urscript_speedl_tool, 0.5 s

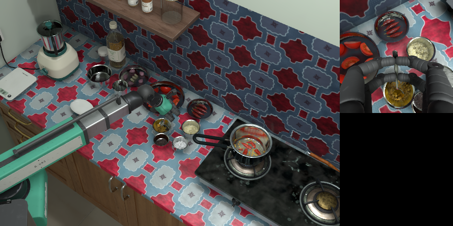R 19 1585 1295, 49 83 27, 45 2 -89, 0, tips 18 -8 129, 18 6 129, -18 9 130, -18 -8 131. Camera 2481, 0 78 63, 100 0 0

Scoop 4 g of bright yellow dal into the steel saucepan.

speedl(in_tool([0.056, -0.004, -0.081, 0.00, -0.01, 0.00]), a=5)
rq_move(255)
set_thumb([0.000, 0.000, 0.000])
set_index([0.000, 0.000, 0.000])
set_middle([0.000, 0.000, 0.000])
set_ring([0.000, 0.000, 0.000])
